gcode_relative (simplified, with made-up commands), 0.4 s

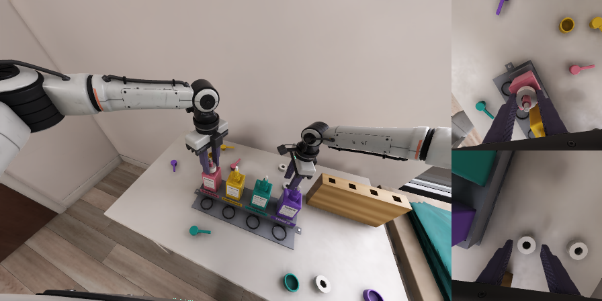R 528 -223 47, 0 0 -100, 100 -2 0, 53. L 485 92 169, -1 0 -100, 82 -58 -1, 37. Base. Camera 151 8 587, 71 7 -70, 10 -100 0

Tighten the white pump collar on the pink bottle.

T2 G91 G1 X0.4 Y0.2 Z-0.7 A0.1 B-0.3 C-50.1 S32.2
